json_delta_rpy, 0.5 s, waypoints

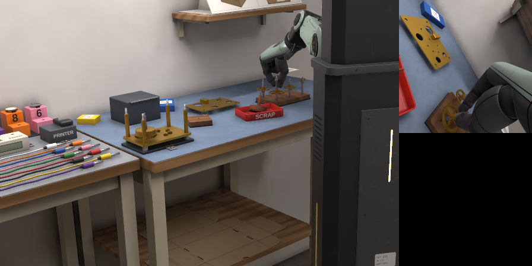R 653 0 79, 32 -17 -93, 75 65 14, 0, tips 19 45 148, 22 66 150, 8 53 80, -14 49 72. Base. Camera -1268 537 510, 95 -14 -29, -15 -99 -4

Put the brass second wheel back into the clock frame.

{"arm": {"position": {"x": -23.1, "y": 33.0, "z": 33.6}, "thumb": {"thumb_x": 2.1, "thumb_y": 14.6, "thumb_z": -4.7}, "index": {"index_x": 2.0, "index_y": -14.1, "index_z": -5.2}, "middle": {"middle_x": 0.0, "middle_y": 1.0, "middle_z": -3.7}, "ring": {"ring_x": 0.0, "ring_y": 1.8, "ring_z": -4.5}}}
